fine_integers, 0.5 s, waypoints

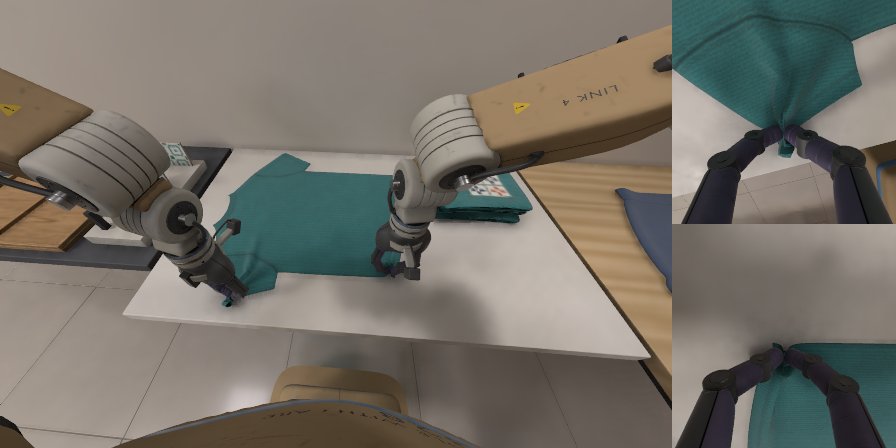R 356 -90 18, 0 0 -100, 0 100 0, 0, tips 0 -9 146, 0 8 147. L 278 230 17, 0 0 -100, -26 -96 0, 0, tips 0 8 146, 0 -8 147. Base. Head 5 49. Camera 111 7 445, 65 5 -76, 8 -100 0
35632,-9021,1763,-73,31404,6,0,0,-850,14642,0,761,14708,27842,22988,1732,31128,-4163,66,0,0,817,14603,0,-788,14653,0,0,0,814,8616

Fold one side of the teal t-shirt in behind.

35632,-9021,2363,3,31429,-13,0,0,2009,12961,0,-3127,12014,28025,23204,3132,31163,-4170,48,0,0,-1926,12928,0,3059,12004,5,0,0,814,8616
